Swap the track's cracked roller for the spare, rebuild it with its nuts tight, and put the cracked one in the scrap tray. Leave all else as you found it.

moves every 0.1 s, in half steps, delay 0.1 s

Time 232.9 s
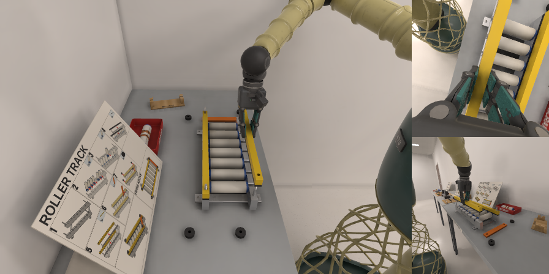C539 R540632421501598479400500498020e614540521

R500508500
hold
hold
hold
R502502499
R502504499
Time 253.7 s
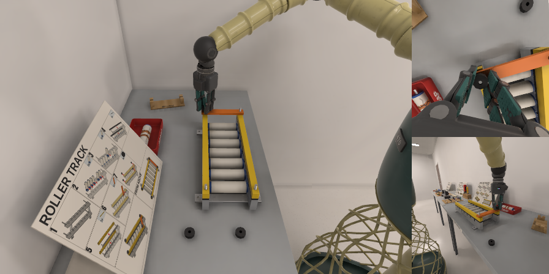C539 R503638466501600500584499445025e603534514

hold
R499502498499498502512
hold
hold
R501498498
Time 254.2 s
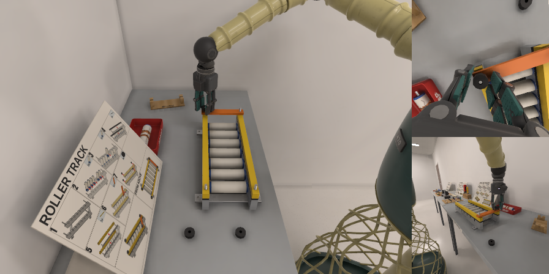C539 R502639466500600500582499442038e603534514

R502498501500476500500e507508506
R502498501500436500500
R500500500500408500500e505514505
R501498498500398500500
R501500498500396500500e503514505
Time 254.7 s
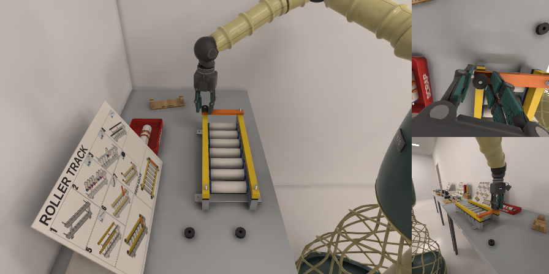C539 R503639466500600499599500490037e604536515

R499498498502396501500e501516504
R500500500502396501500
R498498499500396500500e501510502
R501498498501396498500e503516505
R501500498502398499500
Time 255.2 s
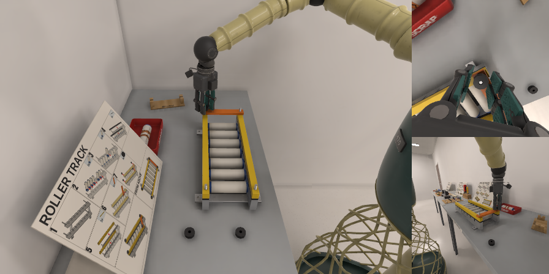C539 R502638466500600499570500571037e604539516

R501500498502398501500e501508502
R501500498500396500500
R500500500500396500500e501510502
R500498500500396500500e501510502
R500500500502398501500e503508503
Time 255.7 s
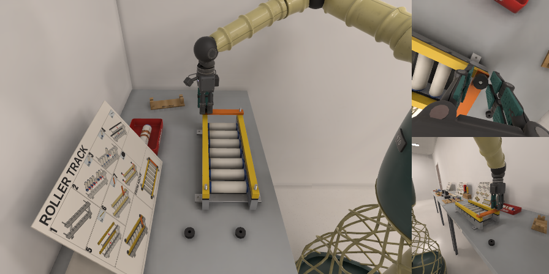C539 R503638466500600500471500596037e605542517

R501500498502396501500e501510502
R501500498501396498500
R500498500501396498500e503508503
R500498500500396500500
R501500498500398500500e503508503
